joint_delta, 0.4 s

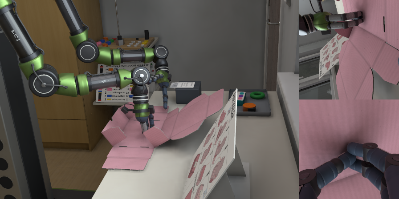R joints -27 11 79 -19 -96 -62, 497 -3 736, 7 35 -93, 0 94 35, 0, tips 0 0 142, 12 6 144, -12 5 145. L joints 24 10 76 38 -89 -124, 506 200 820, 3 -97 -24, 29 24 -93, 126, tips 0 75 146, 12 -74 146, -12 -74 147. Torso joints 627. Base. Camera 831 -1297 1390, -22 90 -36, 97 21 -8

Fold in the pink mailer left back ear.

R498500486495510507501t500516490i500485493m500484492 L448600355485596491500t500501500i500500500m500500500 B500500500
